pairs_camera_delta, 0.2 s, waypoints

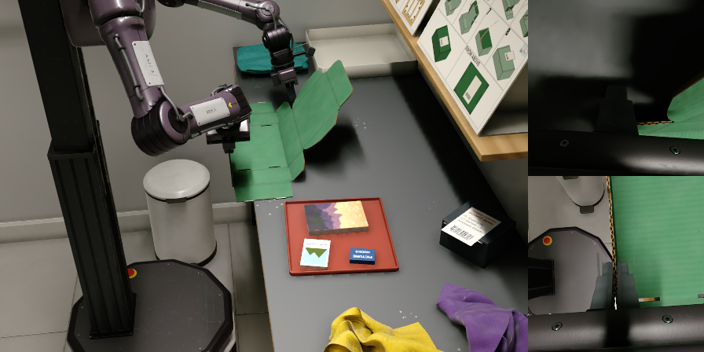R -94 -75 1884, -2 42 91, 99 -9 6, 3. L 93 -211 2110, 27 89 36, 8 35 -93, 0. Base. Camera 1870, -4 -82 -57

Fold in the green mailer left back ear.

R: position x=+0 y=+1 z=+1 rotation rx=+0.2 ry=+0.4 rz=+0.0 grip=-2 | L: position x=-60 y=-15 z=-31 rotation rx=-0.2 ry=+0.6 rz=+0.1 | base forward=+0 left=+0 turn_left=+0.0
